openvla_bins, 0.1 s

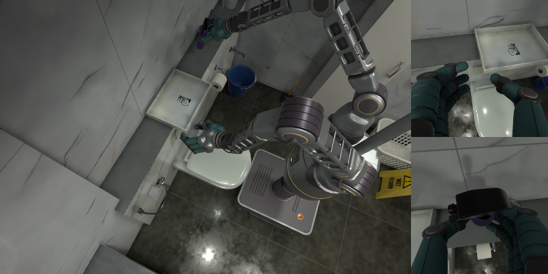R -13 -660 1604, -65 -8 76, 52 -78 36, 49, tips 0 -36 232, 37 31 233, 0 41 235, -37 31 234. L -70 -20 1378, -62 -14 77, 58 -75 32, 60, tips 0 45 232, 37 -43 234, 0 -43 235, -37 -43 235. Camera 2305, 5 -39 -92

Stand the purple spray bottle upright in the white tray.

121 141 122 127 129 126 43 128 128 128 128 128 128 128 128 128 128 128 128 128 128 128 128 128 128 76 128 128 128 128 128 128 128 128 128 128 128 128
